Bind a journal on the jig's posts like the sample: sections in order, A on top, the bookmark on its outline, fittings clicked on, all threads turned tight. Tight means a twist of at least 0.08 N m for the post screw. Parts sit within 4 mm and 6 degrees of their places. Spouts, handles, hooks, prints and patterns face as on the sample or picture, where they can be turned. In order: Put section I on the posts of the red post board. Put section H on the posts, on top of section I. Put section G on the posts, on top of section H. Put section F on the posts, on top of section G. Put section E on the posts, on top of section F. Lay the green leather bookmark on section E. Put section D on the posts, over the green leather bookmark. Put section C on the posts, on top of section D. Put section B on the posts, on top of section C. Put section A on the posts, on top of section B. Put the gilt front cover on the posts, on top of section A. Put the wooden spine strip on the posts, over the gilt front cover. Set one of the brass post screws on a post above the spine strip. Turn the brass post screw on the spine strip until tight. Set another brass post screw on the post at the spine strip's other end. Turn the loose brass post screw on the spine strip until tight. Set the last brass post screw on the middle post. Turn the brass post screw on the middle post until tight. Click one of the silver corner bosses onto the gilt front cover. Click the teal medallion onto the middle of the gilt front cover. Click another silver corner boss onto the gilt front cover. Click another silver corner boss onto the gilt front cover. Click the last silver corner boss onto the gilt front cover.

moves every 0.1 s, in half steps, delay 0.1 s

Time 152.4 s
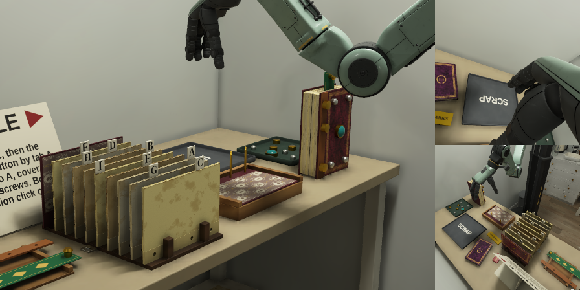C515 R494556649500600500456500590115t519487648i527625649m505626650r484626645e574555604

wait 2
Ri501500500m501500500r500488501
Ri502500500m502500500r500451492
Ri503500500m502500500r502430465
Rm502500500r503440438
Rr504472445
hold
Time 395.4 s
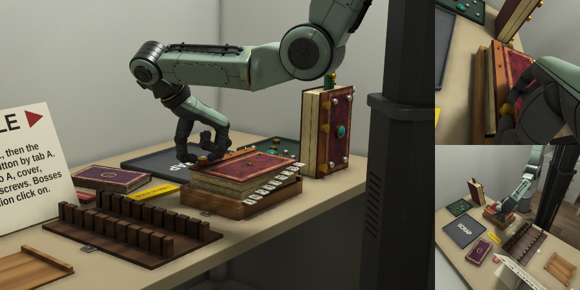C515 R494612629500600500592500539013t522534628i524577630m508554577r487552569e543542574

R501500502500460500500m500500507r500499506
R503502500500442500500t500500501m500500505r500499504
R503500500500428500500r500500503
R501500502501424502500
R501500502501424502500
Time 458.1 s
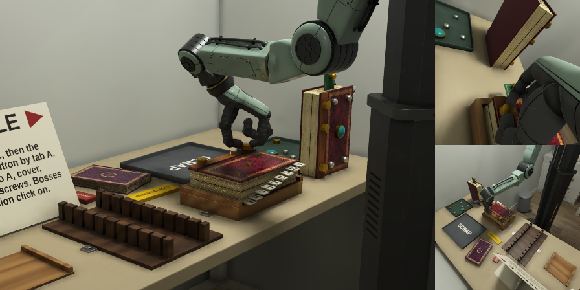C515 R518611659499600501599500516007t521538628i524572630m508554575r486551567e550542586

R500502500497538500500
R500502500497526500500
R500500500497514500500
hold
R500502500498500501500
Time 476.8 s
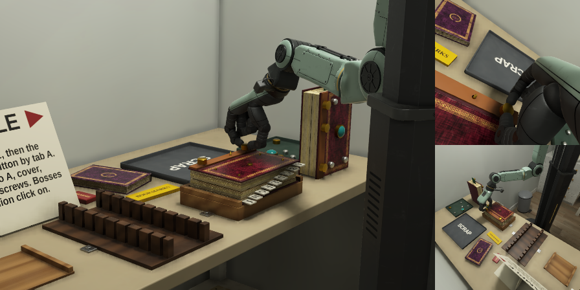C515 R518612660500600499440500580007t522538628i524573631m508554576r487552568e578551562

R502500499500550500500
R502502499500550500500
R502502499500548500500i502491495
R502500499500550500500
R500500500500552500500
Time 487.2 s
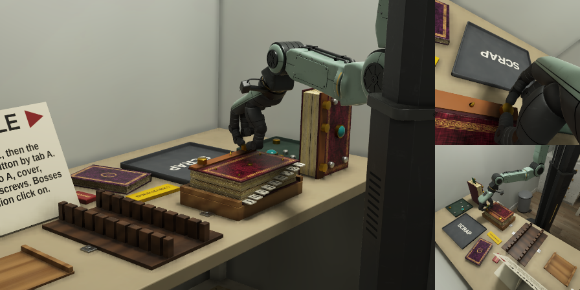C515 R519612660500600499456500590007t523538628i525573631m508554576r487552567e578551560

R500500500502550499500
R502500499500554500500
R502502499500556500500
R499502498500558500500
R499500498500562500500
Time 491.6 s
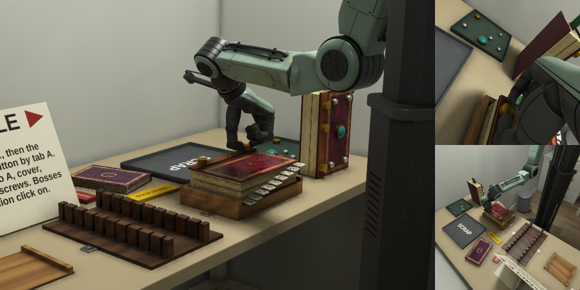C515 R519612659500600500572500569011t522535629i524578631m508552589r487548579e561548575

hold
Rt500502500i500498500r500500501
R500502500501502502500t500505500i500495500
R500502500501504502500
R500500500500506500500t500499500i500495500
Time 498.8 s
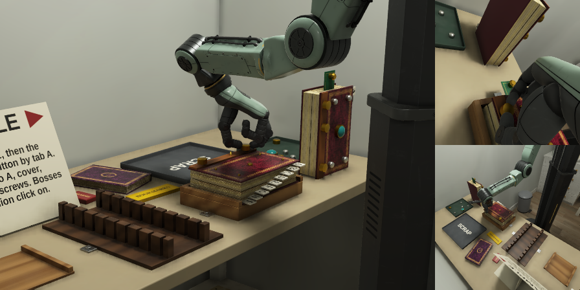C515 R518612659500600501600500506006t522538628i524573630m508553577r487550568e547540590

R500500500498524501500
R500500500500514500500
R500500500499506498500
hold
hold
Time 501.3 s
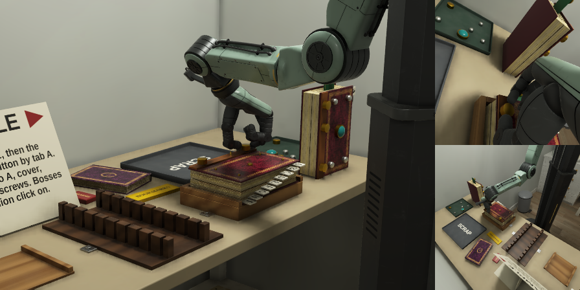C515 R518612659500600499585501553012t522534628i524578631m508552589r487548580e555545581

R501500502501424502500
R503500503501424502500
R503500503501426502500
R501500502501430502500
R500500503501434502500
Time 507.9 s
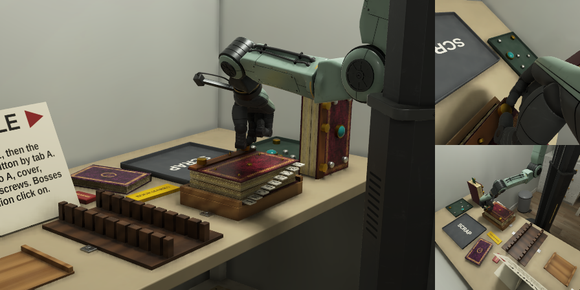C515 R519611659498600501552501585006t523537628i524573630m508552582r487549573e568550569

R499508498497580497500
R497506500497580497500
R498506501497570497500
R500506500497554497500
R502506499497538497500
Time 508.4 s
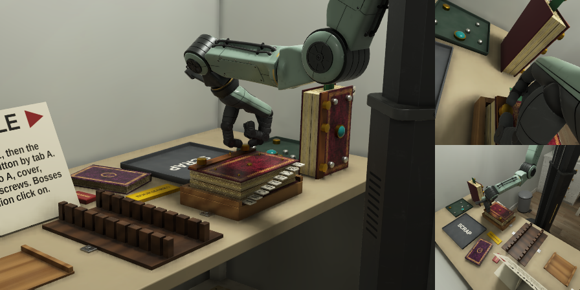C515 R518611659498600502592501539006t523538627i524573630m508552582r487549573e555545581

R503506500496526498500
R503506500496514498500
hold
hold
Rt500502500i500498500
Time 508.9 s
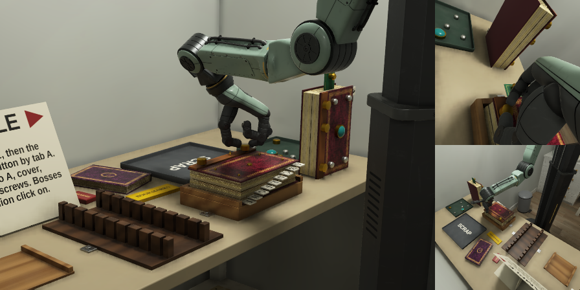C515 R518611659499600501597501523006t523537628i524573630m508552582r487549573e550542587

Rt500501500i500499500
Rt500499500i500501500
hold
Rt500498500i500502500
hold
Rt500497501i499502500
hold
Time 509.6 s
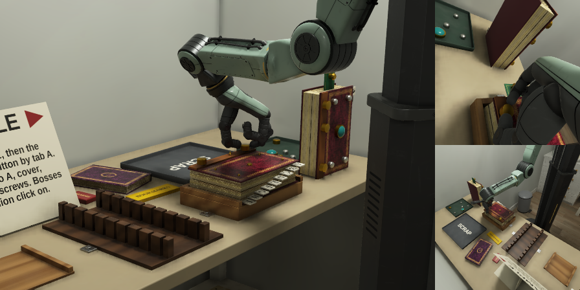C515 R518612659499600500597500523010t523535628i524575630m508552583r487549573e550542587

R502500499500498500500t500498500i500501500
R500500500500494500500
R500500500500488500500t500501500
R500500500500476500500i500502500m500500502r500500502
R502500499500464500500m500500504r500499504
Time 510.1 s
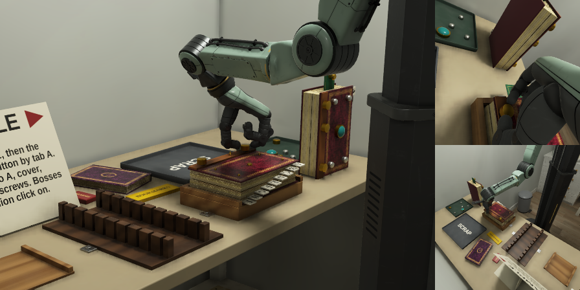C515 R518612659499600500595500530012t523533628i524576630m508552583r487549574e550542586

R503500500500452500500t500501500m500500504
R501500502500444500500m500500503
R501500502502440499500
R501500502501442502500
R501500502501448502500
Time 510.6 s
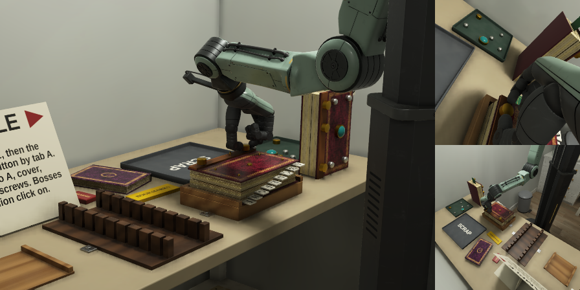C515 R519612659500600500570500572012t523535628i524578630m508552587r487548577e560548576

R501500502501458502500
R501500502501470502500
R500500500501482502500
R500500500
hold
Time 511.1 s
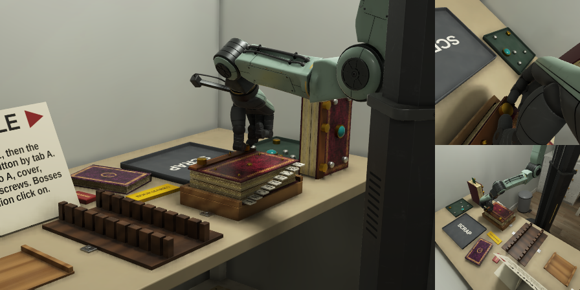C515 R519612659499600500545500589011t523535628i524578630m508552587r487548577e569550568

R500500500500500500500m500500501r500500501
hold
Rt499502500i500497500m500500502r500500502
R498502501502498499500t499505500i500495500
hold
R498500501500502500500t500499500i500495500
R498500501500506500500t500500499i500499499
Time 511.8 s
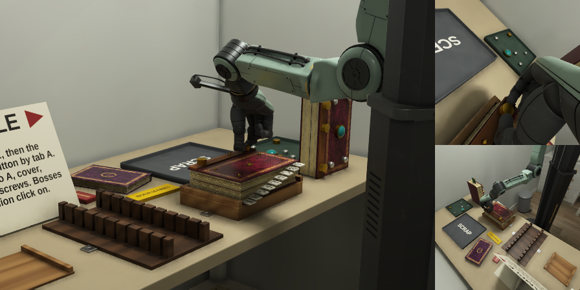C515 R519612659500600501544500590008t522537628i524574631m508552589r487548579e569550568

R498502501500512500500t501506498i501494497m500500498r500500498
R499500498500522500500t502512495i502489494m500500496r500500496
R499500498500534500500t502514495i502488494
R499500498499542498500t502514494i502487494m500500496r500500496
R499500498499546498500m500500496r500500497
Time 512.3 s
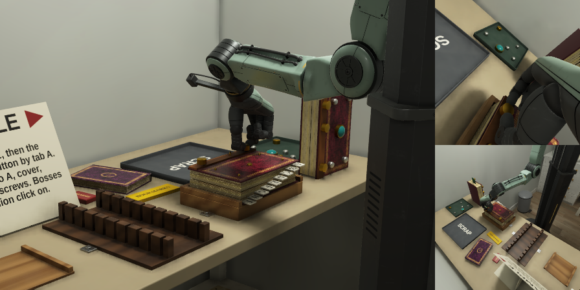C515 R518612659500600501562500578005t520538628i524573630m508552586r487548576e563549573

R499500498500548500500m500500496r500500497
R497502500500548500500t505514494m500500496r500501497
R497502500499548498500
R497502500497548500500m500500496r500501497
R497502500498542501500
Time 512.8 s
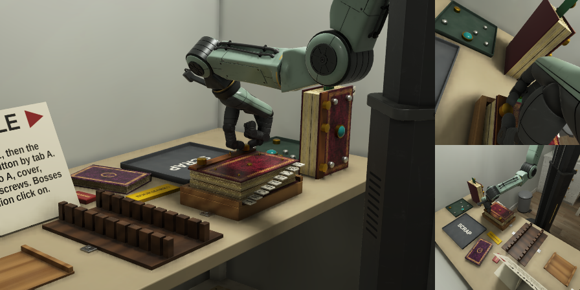C515 R518612658500600501590499543005t519539628i524572630m508552580r487549571e553544583

R497502503499532498500m500501497r500501497
R497502503499520498500
hold
Rm500501499r500502499
hold
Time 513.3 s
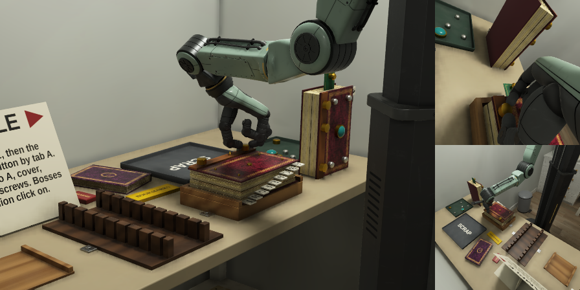C515 R518612658501600500597499524005t519539628i524572630m508554576r487551567e549542587

hold
R500504503500510500500
R500504503500520500500
R498504504498524501500
R498504504498526501500t507513494
R498504504500526500500
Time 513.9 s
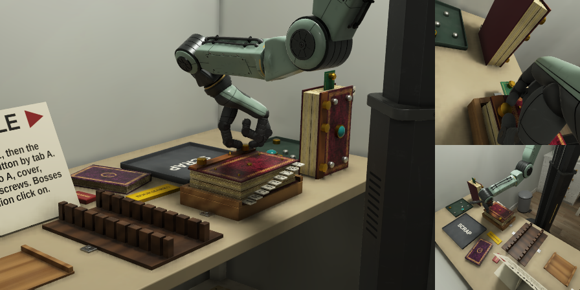C515 R518612658500600500599500513005t519539628i524572630m508554576r487552567e547540590

R498504504500522500500
hold
hold
R500504506t506510496i501491496
R500504503t502503499i500497499
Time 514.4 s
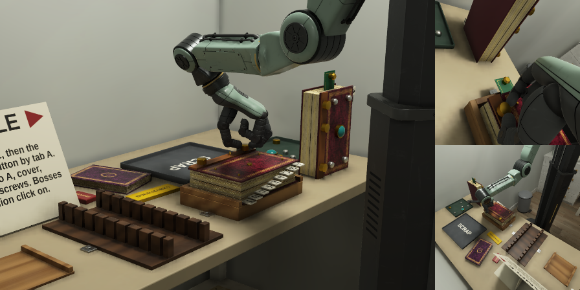C515 R518612657500600501600500499005t519539628i524571630m508554576r487552567e545538593

Rt500499500i500501500
R501502504
R500496503499492498500t500499500i500501500
R500488503499482498500t501498500i500501500
R500480500500474500500t500496501i499503500
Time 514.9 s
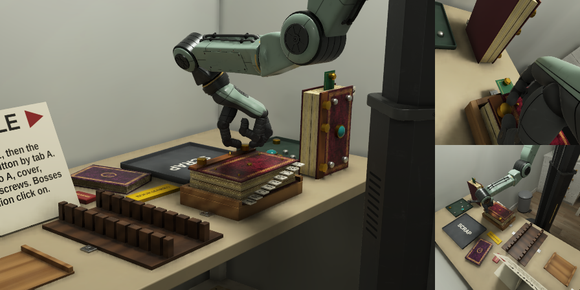C515 R518610658501600500600499505007t519537628i524573630m508554576r487552567e546539591

R500476497500472500500t501494500i499507500m500499504r500498503
R502480499500474500500t502496500m500499507r500497507
R500484500500480500500t503498500m500500507r500497509
R500492500500488500500i500501501m500500507r500498508
Ri500501501m500500507r500499505
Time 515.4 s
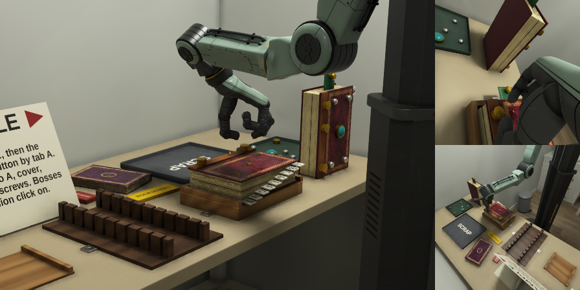C515 R518605658500600500597500525016t521532628i523580630m508553583r487549575e550542586

Rm500499506r500500503
hold
Rr500500501
B508500500
B521500500
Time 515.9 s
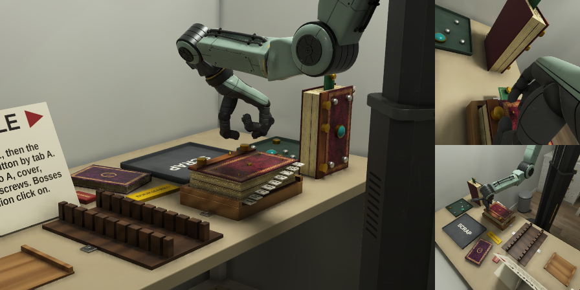C515 R518606658501600500597499526016t522532628i523581631m508552589r487548579e550542586

B534500500
B543500500
B549500500
B549500500
B544500501
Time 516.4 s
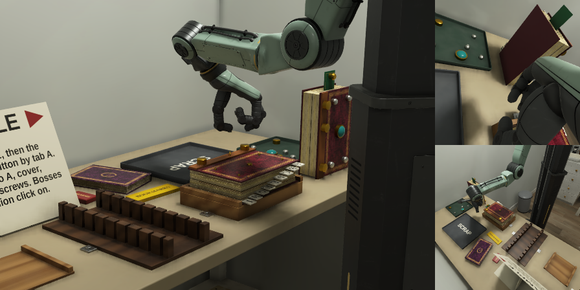C515 R514606680501600500597499526016t522532628i523581631m508552589r487548579e547542604

B535500501
B523500500
B510500500
hold
hold
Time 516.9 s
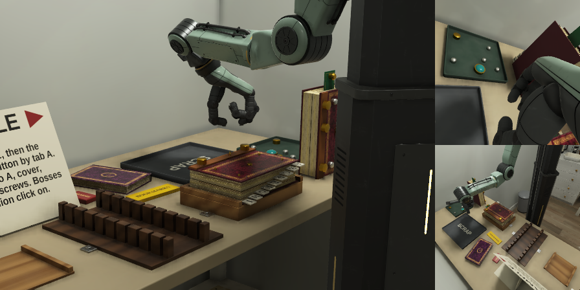C515 R511606693501600500597500526016t522532628i523581631m508552589r487548579e544542620

hold
hold
hold
R500506500
R500516497e500518500
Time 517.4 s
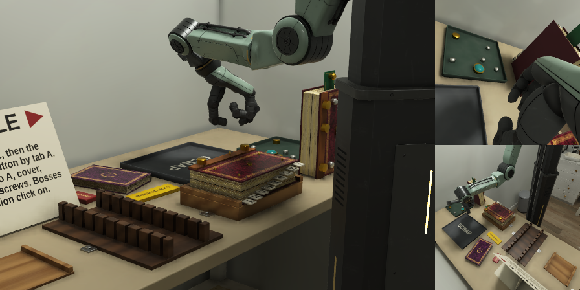C515 R511606692501600500597499526016t522532628i523581631m508552589r487548579e544542620

R500532497e500536500
R500544500e500544500
R500550503e498542501
R500548503e498540501
R500534500e500540500
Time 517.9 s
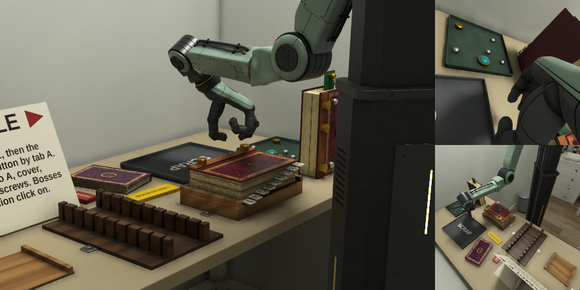C515 R511618692501600500597499526016t522532628i523581631m508552589r487548579e543553620

R502518499e502532499
hold
R500500500
hold
hold
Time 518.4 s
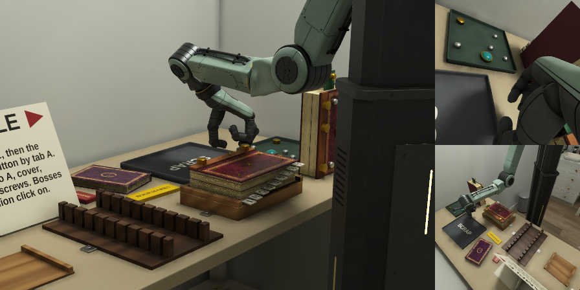C515 R511620692501600500597499526016t522532628i523581631m508552589r487548579e544557620

R501500502
R510500515500496500500
R519500531500490500500
R531502552500486500500
R541502567500480500500
R548500578500478500500
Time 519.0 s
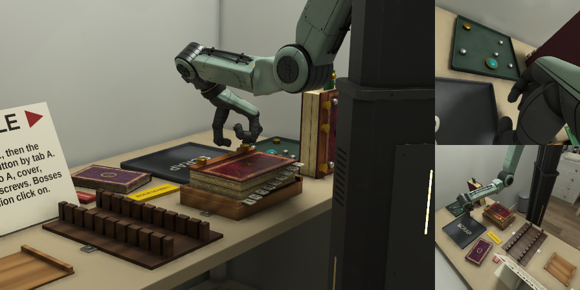C515 R515621699501600500595500532016t522532628i523581631m508552589r487548579e545557622

R549500582501476502500
R550502583501476502500
R552502582502476499500
R550500583503474500500
R551500585503474500500
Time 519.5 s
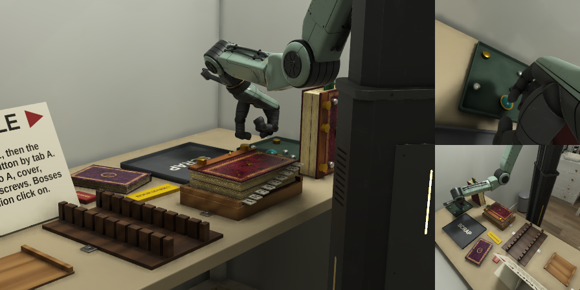C515 R530621723500600499584500554016t522532628i523581631m508552589r487548579e551555631

R553500584503476500500
R550500583503476500500
R548500578503478500500
R542500572503480500500
R534500555503484500500
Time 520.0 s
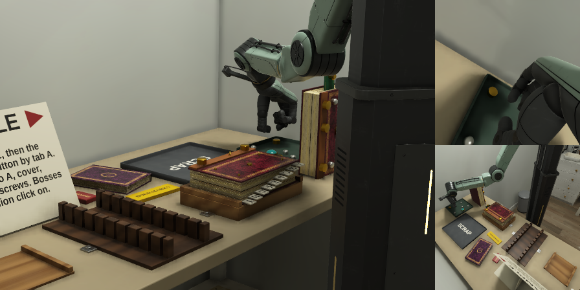C515 R542621744500600499571501570016t522532628i523581631m508552589r487548579e555551640

R523500536501488502500
R510498518
hold
R500500500502500499500
hold
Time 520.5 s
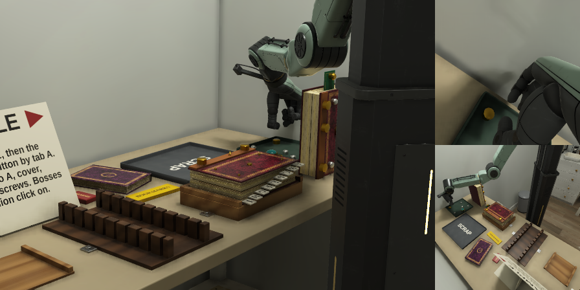C515 R548621752499600500564501577015t522532628i523580631m508552589r487548579e557548646

hold
R493514504
R485530507
R482536507
R485536505
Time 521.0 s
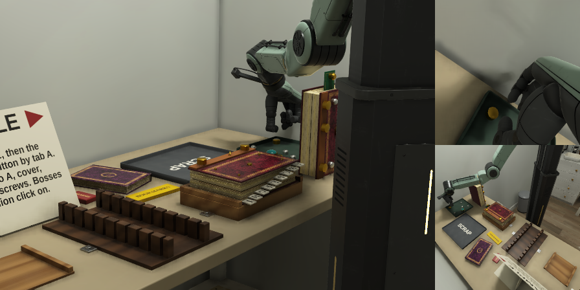C515 R546625753500600500564500577016t522532628i523581631m508552589r487548579e555546649

R493530504
R497520500
R494510492
R489504483
R486500480
